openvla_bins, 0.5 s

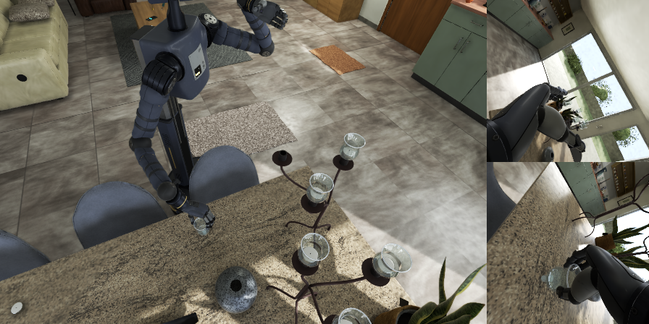R -174 263 1070, 8 87 48, 99 -11 4, 40, tips 15 17 124, 21 71 125, 4 74 125, -13 72 122, -28 69 109. L 98 -552 932, -8 69 -72, -98 -19 -8, 96, tips 15 12 123, 21 -106 124, 4 -106 125, -13 -107 122, -28 -104 102. Camera 1087, 1 -63 -78

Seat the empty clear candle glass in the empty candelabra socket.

128 128 128 128 128 128 64 129 133 127 127 124 127 128 125 127 128 128 128 128 127 128 128 128 128 128 128 128 255 128 128 128 128 128 128 128 128 128 128 128 128 128 128 128
